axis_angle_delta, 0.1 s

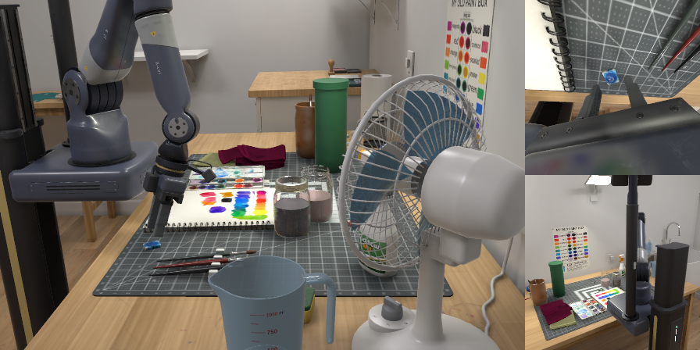R 238 -209 48, -30 -16 -94, 48 -88 0, 42. Base. Camera 540 -1226 488, -6 95 -31, 100 6 -4

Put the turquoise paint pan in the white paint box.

position: -0.6 -0.3 -0.8; gripper: 3.8
base: 0.0 0.0 0.0
